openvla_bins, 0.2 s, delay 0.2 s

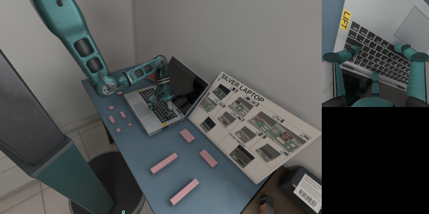R 8 5 797, -8 69 72, -53 -64 56, 98, tips 0 -52 153, 52 30 153, -53 30 153. Base. Camera 1419, 8 -69 -72

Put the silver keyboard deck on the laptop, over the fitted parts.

128 129 128 128 128 128 144 128 128 128 128 128 128 128 128 128 128 128 128
